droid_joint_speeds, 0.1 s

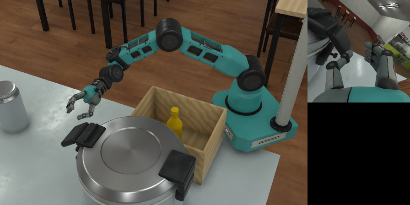R joints 19 54 74 -63 -16 18, 749 30 328, 76 64 -6, 53 -57 63, 26, tips 0 -21 122, 19 20 123, 0 20 123, -19 20 123. Camera 809 1056 1302, -24 -69 -69, -94 34 -1

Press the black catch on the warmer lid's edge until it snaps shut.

[-0.21, 0.46, -1.19, 0.30, 0.18, 1.07, 0.72, 0.000, 0.000, 0.000, 0.000, 0.000, 0.000, 0.000, 0.000, 0.000, 0.000, 0.000, 0.000]
